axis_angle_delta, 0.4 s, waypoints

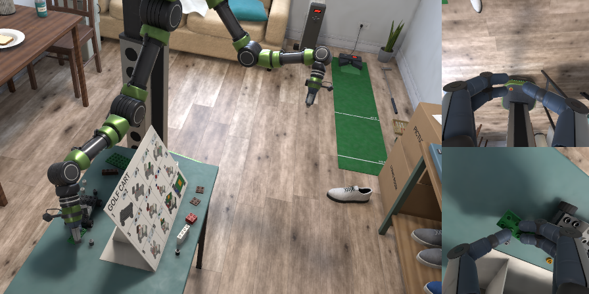R 106 -846 39, 0 -1 -100, -71 70 0, 11, tips 0 -14 129, 12 13 131, -12 13 131. L 658 153 161, 0 0 -100, 5 -100 0, 20, tips 0 19 129, 12 -18 131, -12 -18 131. Base. Camera 747 -1443 1142, -22 73 -64, 92 37 10

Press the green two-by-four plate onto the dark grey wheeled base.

right position: 1.9 1.0 3.2; rotation: -0.29 0.14 0.95 49.9; gripper: 0.0; thumb: 0.0 0.5 -0.4; index: 0.0 -0.4 -0.2; middle: 0.0 -0.4 -0.2
left position: 0.0 0.0 0.0; rotation: -0.84 0.55 -0.05 0.1; gripper: 2.1; thumb: 0.0 0.0 0.0; index: 0.0 0.0 0.0; middle: 0.0 0.0 0.0
base: 0.0 0.0 0.0
